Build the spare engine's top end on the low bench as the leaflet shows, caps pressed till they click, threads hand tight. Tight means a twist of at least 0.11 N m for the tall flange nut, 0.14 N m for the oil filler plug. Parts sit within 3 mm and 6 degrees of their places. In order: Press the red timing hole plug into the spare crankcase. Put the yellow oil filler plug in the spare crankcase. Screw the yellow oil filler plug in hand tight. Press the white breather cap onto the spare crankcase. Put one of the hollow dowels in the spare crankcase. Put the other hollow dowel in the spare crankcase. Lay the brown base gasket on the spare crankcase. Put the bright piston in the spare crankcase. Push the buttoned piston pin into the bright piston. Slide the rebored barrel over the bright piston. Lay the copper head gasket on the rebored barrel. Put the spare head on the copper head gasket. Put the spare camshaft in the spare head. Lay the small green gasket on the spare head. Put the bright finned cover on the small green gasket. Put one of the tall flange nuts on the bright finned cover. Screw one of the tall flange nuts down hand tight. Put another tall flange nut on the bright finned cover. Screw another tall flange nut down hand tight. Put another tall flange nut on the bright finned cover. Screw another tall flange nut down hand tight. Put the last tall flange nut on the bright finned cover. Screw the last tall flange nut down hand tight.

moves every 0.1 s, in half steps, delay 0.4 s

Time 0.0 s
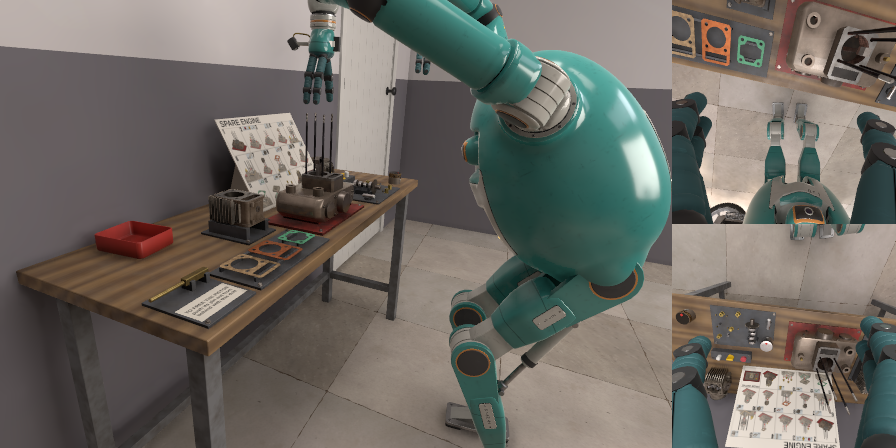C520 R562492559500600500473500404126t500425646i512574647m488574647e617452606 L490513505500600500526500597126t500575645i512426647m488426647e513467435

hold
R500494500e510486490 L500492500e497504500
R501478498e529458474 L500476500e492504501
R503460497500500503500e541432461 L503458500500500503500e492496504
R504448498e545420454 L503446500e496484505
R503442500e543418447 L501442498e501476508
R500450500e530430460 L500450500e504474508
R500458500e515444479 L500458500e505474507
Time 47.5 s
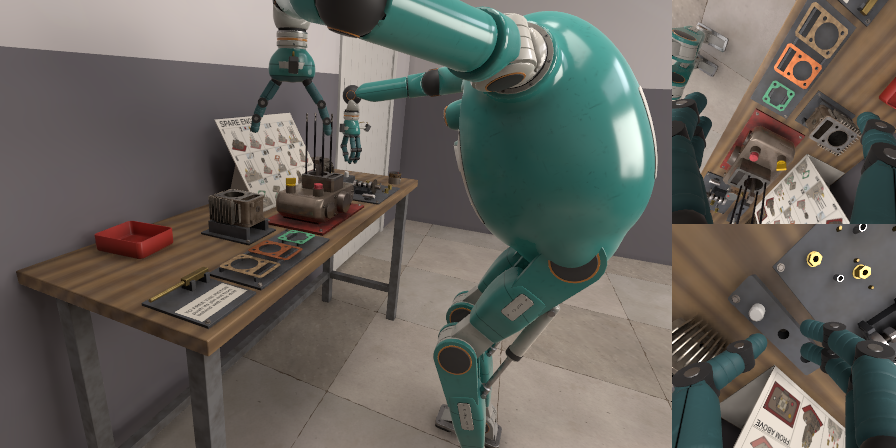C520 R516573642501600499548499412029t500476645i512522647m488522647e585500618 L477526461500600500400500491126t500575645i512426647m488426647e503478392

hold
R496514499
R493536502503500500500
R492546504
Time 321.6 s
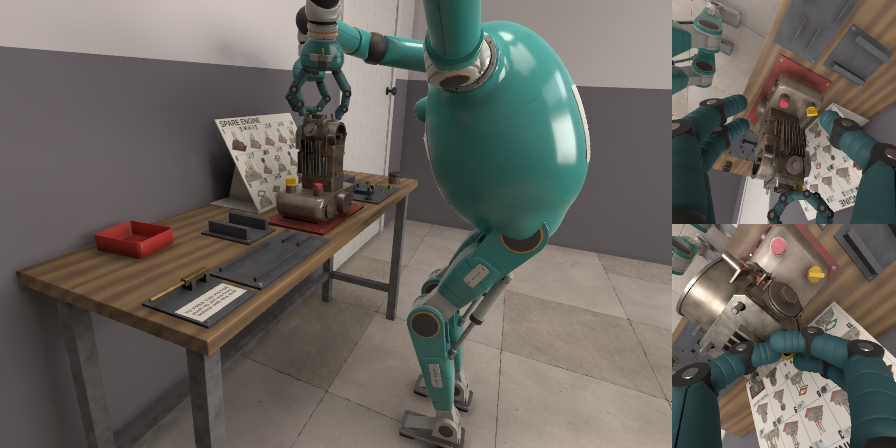C520 R481525540500600501403501476000t500490630i512498626m488515632e528477596 L492519482500597525400500500063t500541645i512461647m488461647e534458405

R494502501500560500500
R494502501500560500500e500494497
R493502502500560500500
R493502502500560500500
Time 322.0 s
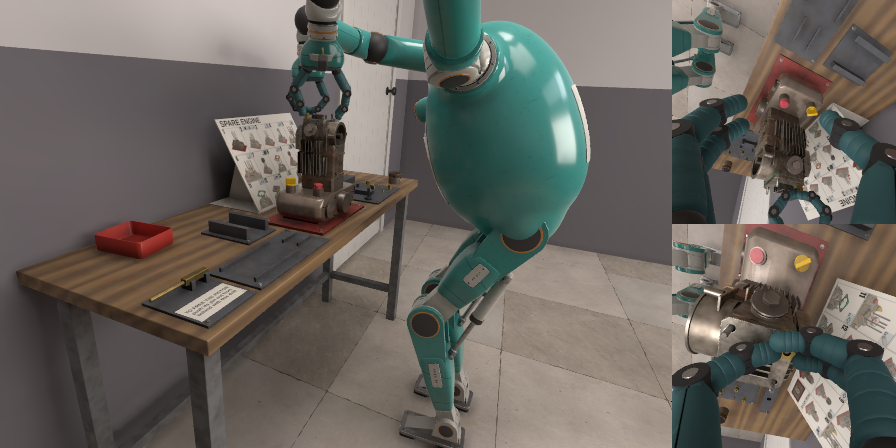C520 R481525540501600501401500514000t500490630i512498626m488514632e528477596 L492519482500597525400500500063t500541645i512461647m488461647e534458405

R495502503500560500500
R495502503500560500500
R495502503500560500500
R496502505500560500500
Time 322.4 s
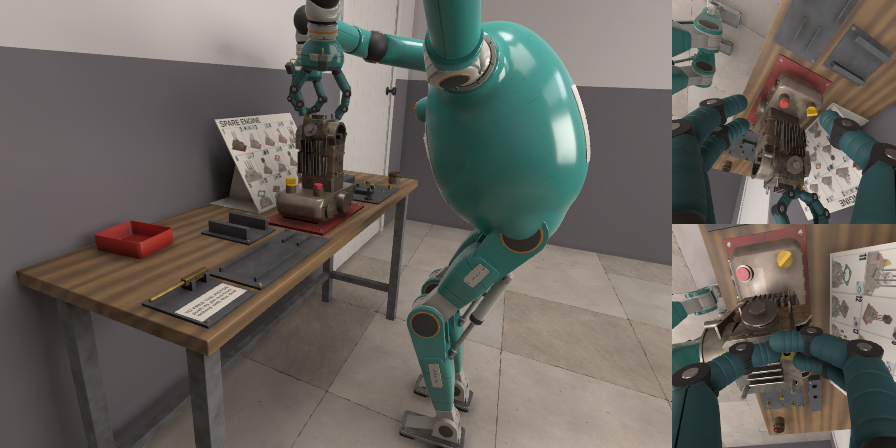C520 R480525540501600501416500555000t500490630i512498626m488514632e528476595 L492519482500597525400500500063t500541645i512461647m488461647e534458405

R496502505500560500500e502492504
R496502505502558501500
R498502506502560501500
R498502506500560500500
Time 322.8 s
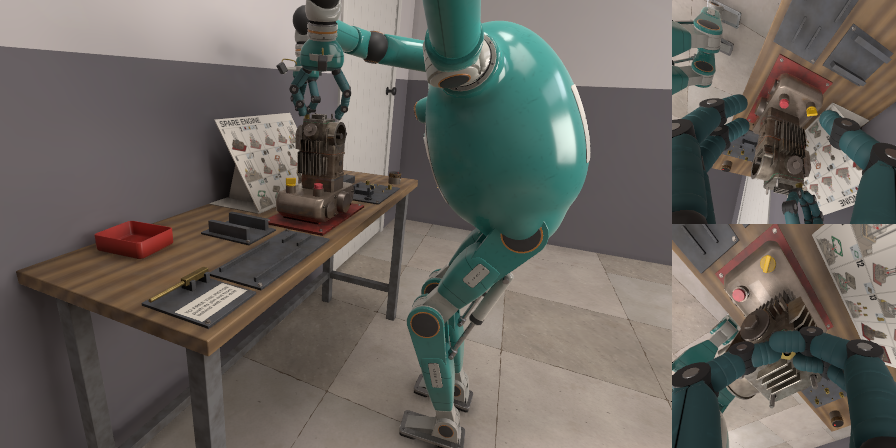C520 R480525540501600501448500586000t500490630i512498626m488515632e528477595 L492519482500597525400500500063t500541645i512461647m488461647e534458405

R498502506500560500500
R498502506500560500500
R499502507500560500500
R499502507500556500500
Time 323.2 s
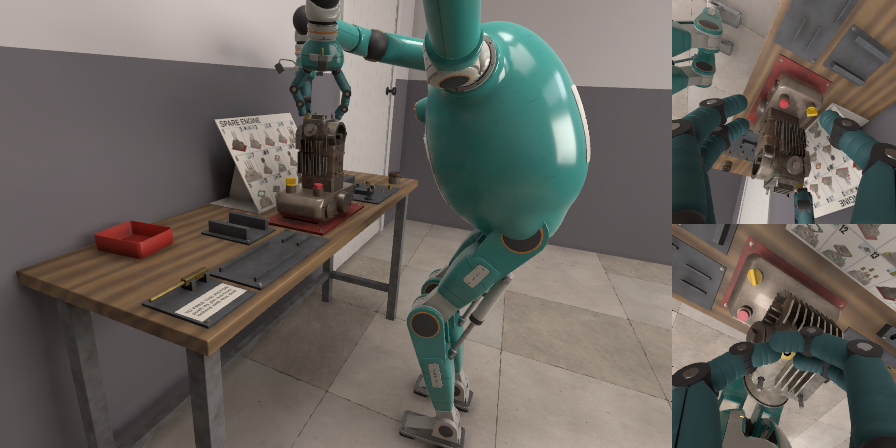C520 R479525540500600501490499599000t500490630i512498626m488515632e528475596 L492519481500597525400500500063t500541645i512461647m488461647e534458405

R501502506500536500500
hold
R500500500500496500500
hold
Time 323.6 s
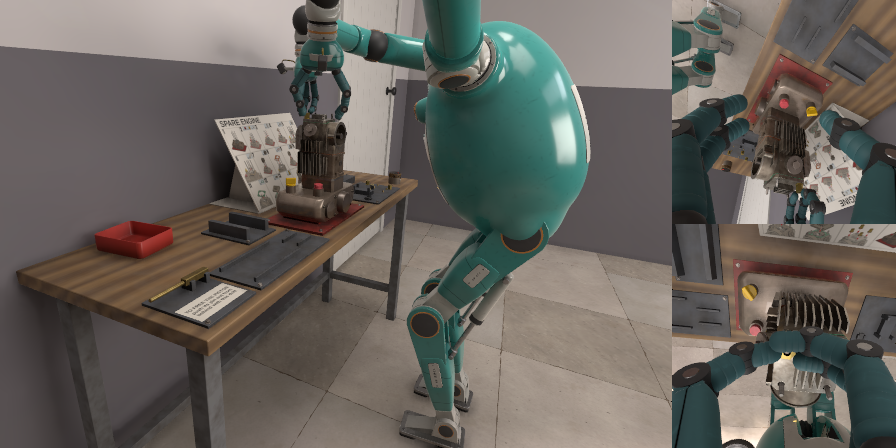C520 R479525541500600501537499593000t500490630i512498626m488515632e528475596 L492519481500597525400500500063t500541645i512461647m488461647e534458405

hold
Rt500519485i500494496m500478487
hold
R500500503500498500500t500514490i500496497m500484491
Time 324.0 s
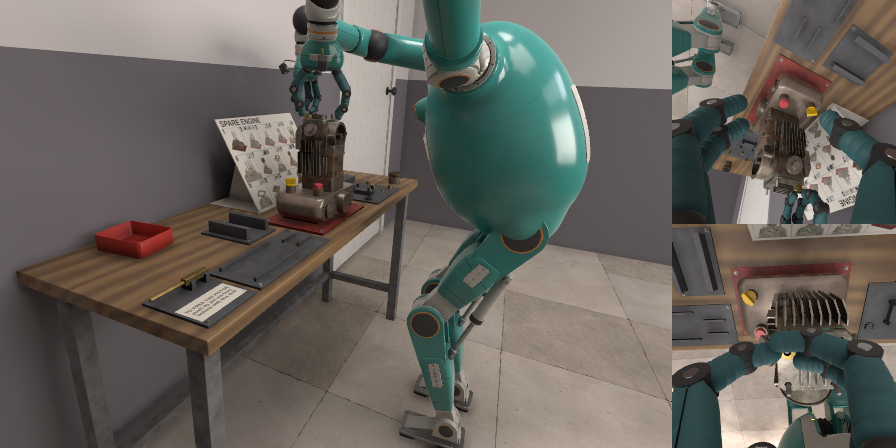C520 R479525541500600501540499591000t500490631i512498626m488515632e528475596 L492519482500597525400500500063t500541645i512461647m488461647e534458405

R500500503500488500500t500504497i500499499m500495498
R500502503500468500500t500499500i500501500m500501500
R502502501500430500500t500498500i500502500m500503500
R501502498501398498500t500496500i500503500m500505500
R504502495501382498500t500495499i500511501m500505499e499502494
R502500494500380500500i500512503m500500499
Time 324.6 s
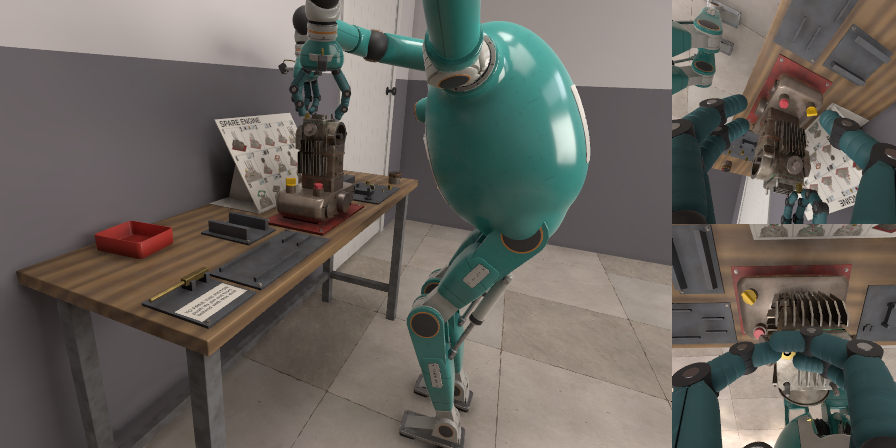C520 R479525541500600501537499593000t500490631i512498626m488514632e528476596 L492519481500597525400500500063t500541645i512461647m488461647e534458405

R504498495497380500500t500499499i500511503m500496499
R505502497498380499500i500506503
R504500498500380500500i500503502e498498499
R504500498500380500500t500501500i500502501
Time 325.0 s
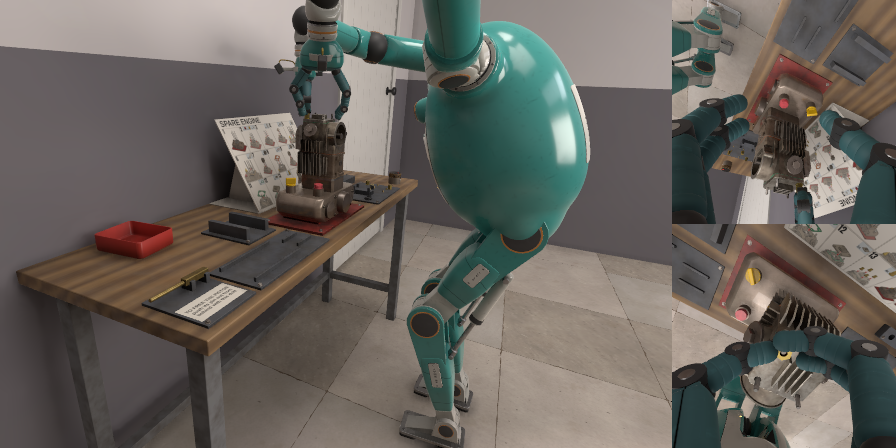C520 R479526541500600502461499592009t500485630i512504627m488518632e528477596 L491519482500597525400500500063t500541645i512461647m488461647e534458405

R506498499500380500500
R507500501500390500500
R503500503500434500500
R500500500500478500500
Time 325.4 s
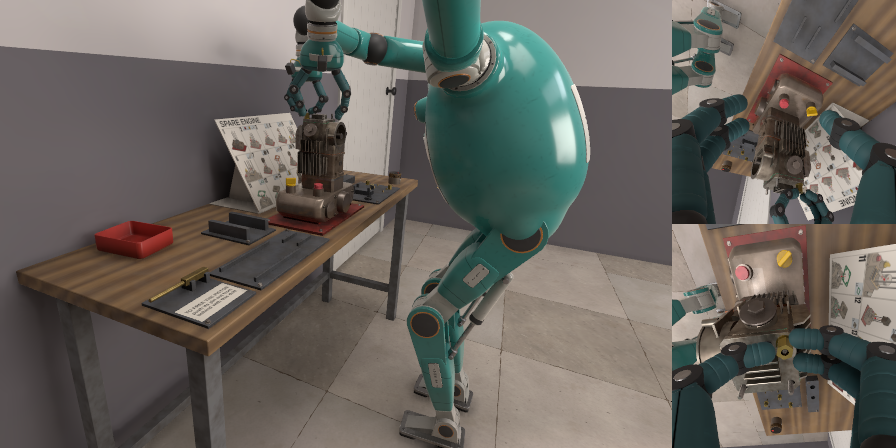C520 R480526540500600501404500529011t500485630i512512630m488514631e528477596 L492519482500597525400500500063t500541645i512461647m488461647e534458405

R500500500
hold
Rt500505500i500495500m500495500
R498500499500504500500
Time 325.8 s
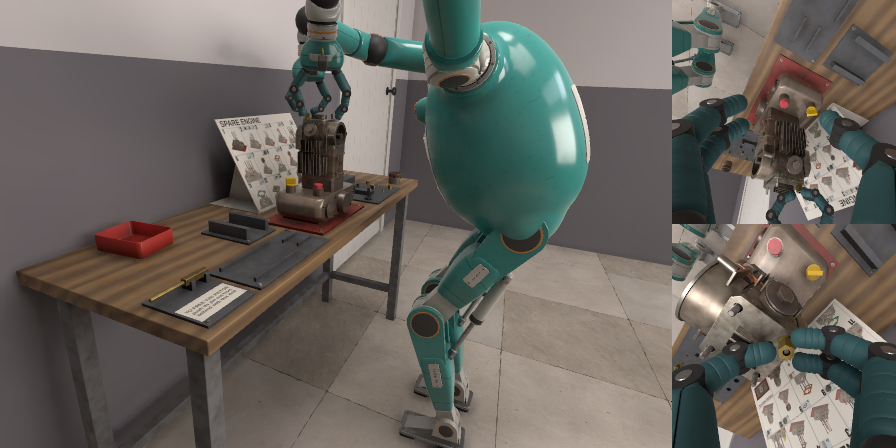C520 R481525540500600501406501467011t500485630i512513630m488514631e528478596 L492519482500597525400500500063t500541645i512461647m488461647e534458405

R498500499500508500500t500505500m500499500
R500500497500514500500t500499500i500495500
R498502499500522500500i500495500e502494501
R498502499500538500500t500500499i500501500m500498499
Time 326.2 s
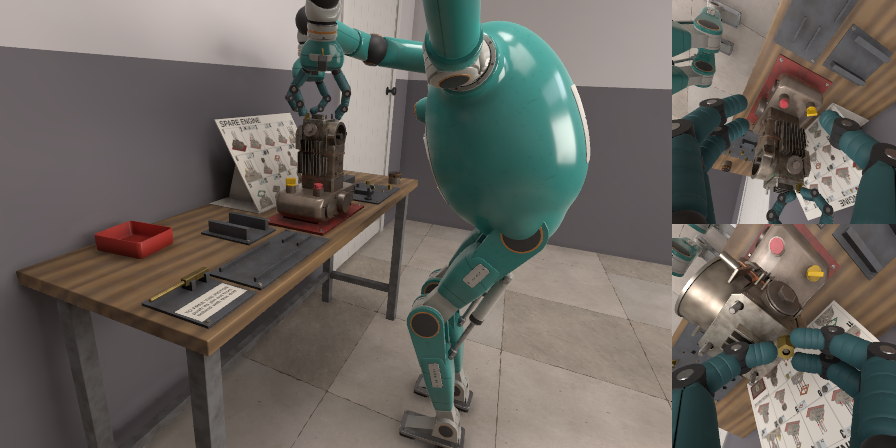C520 R481525540500600501405501468006t500488630i512511630m488512632e528478596 L492519482500597525400500500063t500541645i512461647m488461647e534458405

R497500500500552500500t500508495i500496497m500492496
R497500500500558500500t500515491i500492494m500487493
R497500500500560500500t500519486i500488491m500483489
R496500499500560500500i500491494
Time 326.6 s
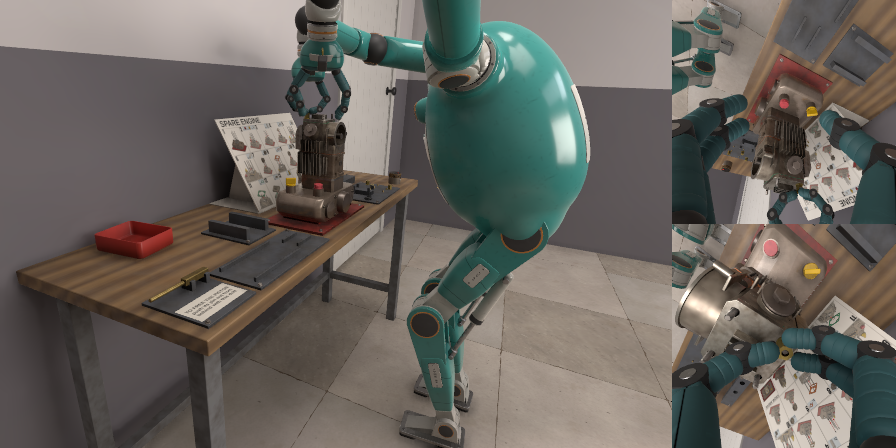C520 R481526540500600501402500480005t500487630i512506630m488513631e528478596 L492519482500597525400500500063t500541645i512461647m488461647e534458405

R493500499500560500500t500518486i500494497m500481489
R491500498499560502500e500494497
R491500498499560502500e500490497
R493500499500560500500t500518486i500495497
